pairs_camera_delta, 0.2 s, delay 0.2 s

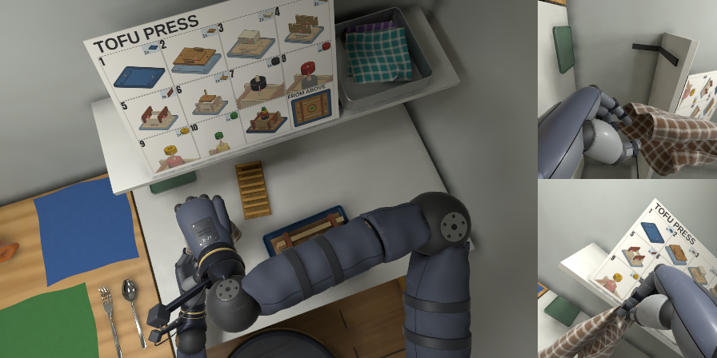R -131 65 725, -16 -5 99, -38 -92 -11, 0, tips 5 46 124, 18 43 123, 6 47 62, -10 43 56, -22 42 51. L -157 170 955, 50 -76 -42, 54 65 -53, 11, tips 15 -28 125, 15 -66 125, 6 -43 74, -10 -40 66, -22 -39 59. Base. Camera 1180, 1 -30 -96

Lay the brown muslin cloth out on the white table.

R: position x=-6 y=+2 z=-1 rotation rx=+0.0 ry=+0.7 rz=+2.5 grip=+1 thumb thumb_x=+11 thumb_y=+15 thumb_z=-4 index index_x=+2 index_y=-9 index_z=-4 middle middle_x=+0 middle_y=-2 middle_z=+0 ring ring_x=+0 ring_y=+0 ring_z=+0 little little_x=+1 little_y=-1 little_z=+0 | L: position x=+0 y=-3 z=-1 rotation rx=+0.4 ry=+2.6 rz=-2.2 grip=-1 thumb thumb_x=+0 thumb_y=+0 thumb_z=+0 index index_x=+0 index_y=-1 index_z=+0 middle middle_x=+0 middle_y=-1 middle_z=+0 ring ring_x=+0 ring_y=+0 ring_z=+0 little little_x=+1 little_y=+0 little_z=-1 | base forward=+0 left=+0 turn_left=+0.0
